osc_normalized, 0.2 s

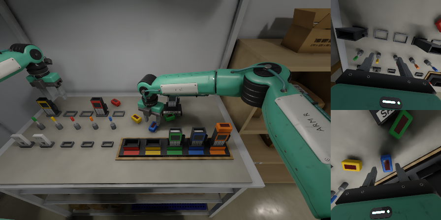R 588 104 76, 0 -1 -100, -33 -94 1, 53. L 627 578 171, -1 -1 -100, 7 -100 1, 66. Base. Camera 139 9 569, 74 5 -68, 7 -100 0

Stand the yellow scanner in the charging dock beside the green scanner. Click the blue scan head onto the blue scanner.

[0.000, 0.000, 0.000, 0.000, 0.000, 0.000, 0.04, 0.073, 0.296, -0.008, 0.000, 0.000, 0.000, -0.20, 0.000, 0.000, 0.000]
